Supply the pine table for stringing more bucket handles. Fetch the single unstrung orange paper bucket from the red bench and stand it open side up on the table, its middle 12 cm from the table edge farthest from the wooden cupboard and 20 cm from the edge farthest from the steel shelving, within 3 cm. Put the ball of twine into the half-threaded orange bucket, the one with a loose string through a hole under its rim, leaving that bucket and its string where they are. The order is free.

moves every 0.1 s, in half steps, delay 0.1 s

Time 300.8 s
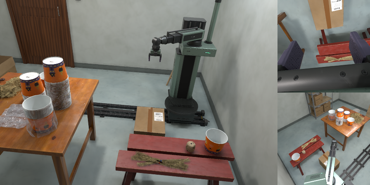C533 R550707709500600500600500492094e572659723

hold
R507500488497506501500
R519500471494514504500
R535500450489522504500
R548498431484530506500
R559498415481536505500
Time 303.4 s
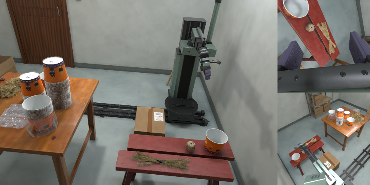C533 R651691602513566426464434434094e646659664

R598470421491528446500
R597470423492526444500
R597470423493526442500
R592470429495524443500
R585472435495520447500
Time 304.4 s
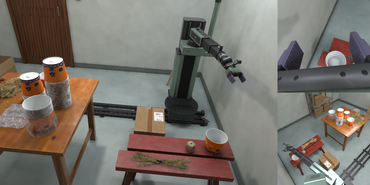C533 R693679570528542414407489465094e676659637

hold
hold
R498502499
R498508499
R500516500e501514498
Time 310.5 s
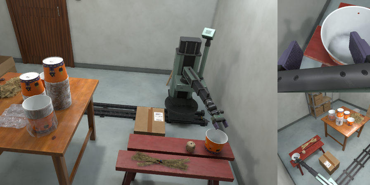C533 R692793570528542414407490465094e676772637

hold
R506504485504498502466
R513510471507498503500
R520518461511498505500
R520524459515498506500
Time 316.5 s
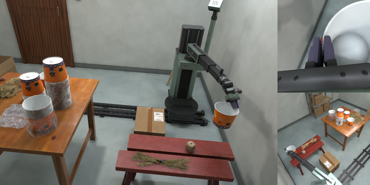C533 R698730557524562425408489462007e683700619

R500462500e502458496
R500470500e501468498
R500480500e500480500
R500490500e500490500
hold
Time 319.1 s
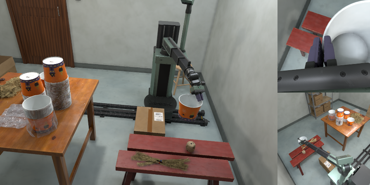C533 R629720563523563426408489462007e614689624

hold
R478500506500502500500
R454500510500506500500
R429500517500510500500
R408500521500512500500
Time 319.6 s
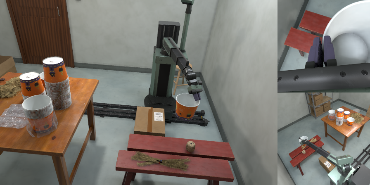C533 R622720565521563425407490465007e610689626

R390500526500514500500
R380500528500516500500
R378500529499516502500
R377500531499516502500
R377500531500518500500
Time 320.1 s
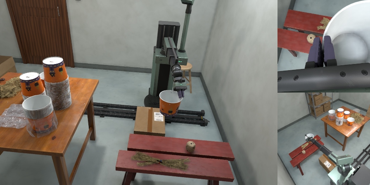C533 R590720573511563423403489478007e588689634

R377500531500518500500
R377502531502518501500
R376500533501518503500
R376500533499518502500
R378500534500518500500
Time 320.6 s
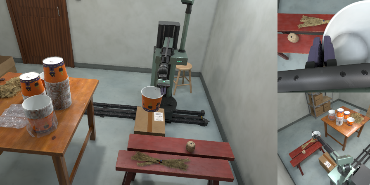C533 R555720582498563422401489494007e564689643

R378500534500520500500
R377500536500520500500
R377500536502518501500
R377500536501518503500
R378500538499518502500
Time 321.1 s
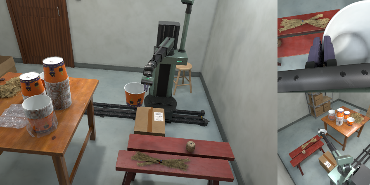C533 R524720590486563424401490510007e540689651

R378502538500518500500
R378500538500518500500
R380500539500518500500
R382500540502518501500
R379500541501518503500
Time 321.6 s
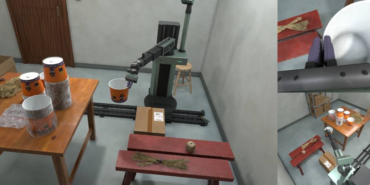C533 R487720602472563428404490528007e516689658

R379498541499516502500
R381500542500516500500
R381500542500516500500
R380500544500516500500
R380500544502516501500
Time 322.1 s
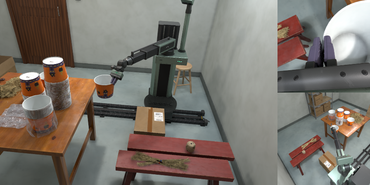C533 R453720614461563433410490542007e491689665

R382500544501516503500
R383498542499516502500
R382498544500516500500
R382500544500514500500
R385500543500514500500
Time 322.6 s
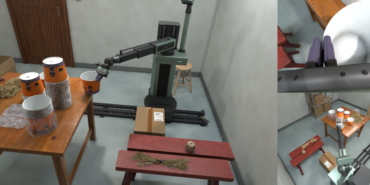C533 R420720626452563439417490555007e465689672

R392500542500512500500
R405500537502510501500
R426498529501508503500
R449498521499506502500
R474500510500504500500
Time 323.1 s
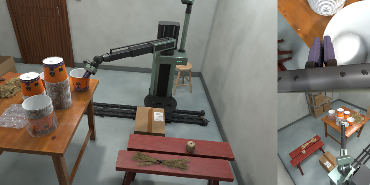C533 R394720636446563444423489563007e442689678

R492500503
hold
hold
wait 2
R501500498
R503500499
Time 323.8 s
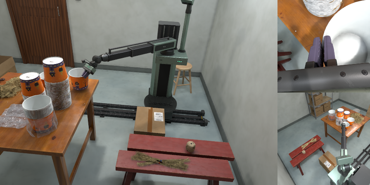C533 R392720637445563445423489564007e439689678

hold
hold
hold
R500504500
R500518500e500518500
R500532500e500532500
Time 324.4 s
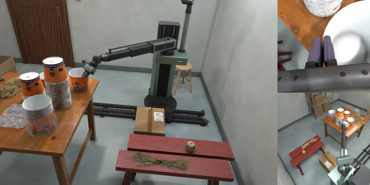C533 R392721637445563445423489563007e439690678

R498536499e500536500
R500528500e500530500
R500514500e500514500
hold
hold
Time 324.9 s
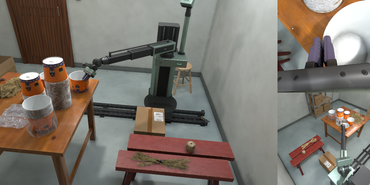C533 R392728637445563445423489563007e439697678

R500500500500500500540
R500500500500500500540
R500500500500500500540
R500500500500500500540
R500500500500500500540
R500500500500500500540
R500500500500500500540
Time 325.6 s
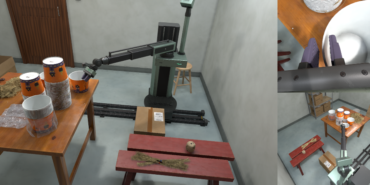C533 R392728637446563445423490563031e439697678

R500500500500500500540
R500500500500500500540
R500500500500500500527
hold
hold
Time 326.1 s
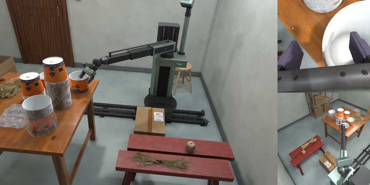C533 R392728637446563445423490563094e439697678

R500498500
R501492498494498504500
R503482497488498508500
R506472496480496511500
R506462496475496513500
R511450500471500516500
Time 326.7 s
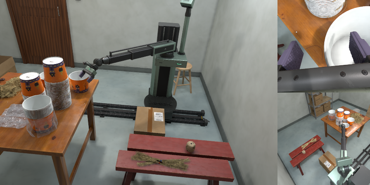C533 R393724636444555438423491563094e441697680

R524446500470500518500
R561462481479496513500
R597482458490490507500
R615492448497488503500
R615498448497486501500
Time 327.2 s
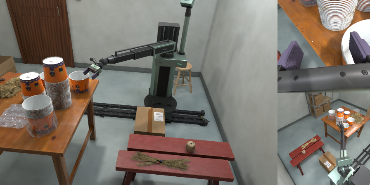C533 R406714632441535427421495561094e455697682

R615500448498484499500
R615502448498484499500
R615502448500486500500
R615502448501486498500
R616500450501484498500
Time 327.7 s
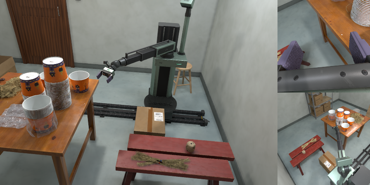C533 R439714617451534420414495550094e480697674

R616500450501484498500
R616500450501484498500
R616500450501482498500
R617500453501482498500
R617500453501484498500
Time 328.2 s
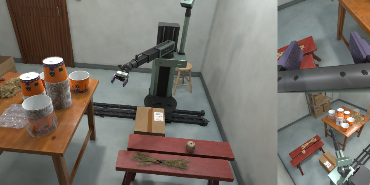C533 R471714604464535413407496537094e503697666

R617498453501484498500
R617500453501482498500
R618500456501482498500
R618502456498482499500
R620500456498482499500
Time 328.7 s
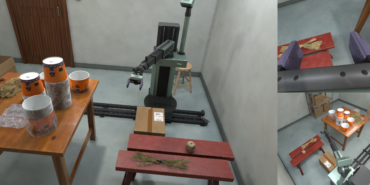C533 R504714591479536409402497522094e526697657

R619500458501482498500
R618500460501482498500
R618500460500482500500
R619502458500482500500
R620500461499482497500
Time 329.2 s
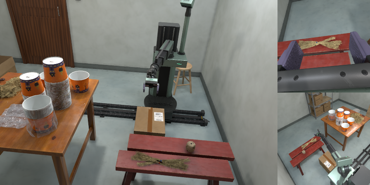C533 R537714579494536407400498505094e548697649

R619500463499482497500
R619500463500484500500
R619502463500484500500
R619500463501482498500
R620500465499482497500
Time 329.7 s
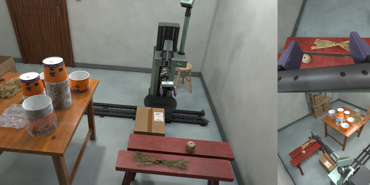C533 R571715569509536407401498490094e570697639

R620500465498484499500
R620500465500484500500
R617500466501484498500
R610500470501486498500
R597502473500486500500
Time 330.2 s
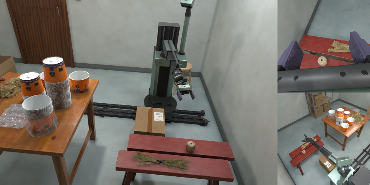C533 R605715559524537410403500474094e593697628

R575500478500490500500
R552500486499494497500
R527500494499496497500
R507500499500498500500
hold
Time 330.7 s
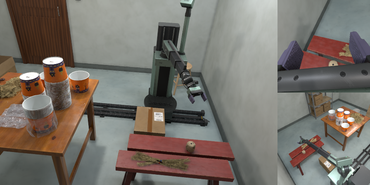C533 R623715554531536412406501467094e606697622

hold
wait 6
R500504500
R500512500e500512500
R500520500e500520500
R500526500e500526500
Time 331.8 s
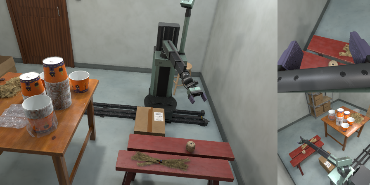C533 R623716555531536412406500467094e606698622

R500532500e500532500
R500538500e500538500
R500544500e500540500
R500550500e501542498
R500554500e501542498
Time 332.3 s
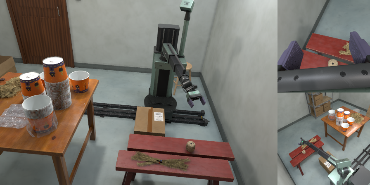C533 R623726555531537412406500467094e606708622

R500554500e501542498
R500552500e501542498
R500550500e500542500
R500548500e500542500
R500550500e500542500
